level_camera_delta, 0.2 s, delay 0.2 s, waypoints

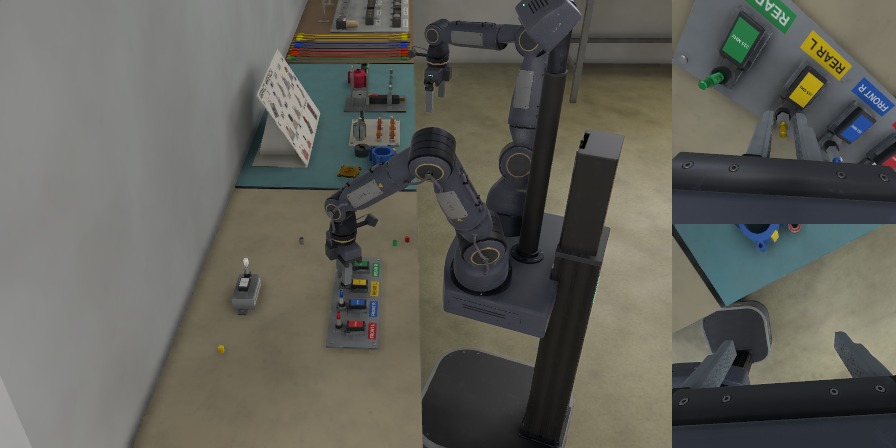R 290 931 2036, 0 100 0, 43 0 90, 110. L -12 1130 1402, 0 100 0, 45 0 -89, 22. Base. Camera 1177, -2 57 82, 100 3 0

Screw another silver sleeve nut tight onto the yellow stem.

R500500500 L500499500500393500500 B500500500
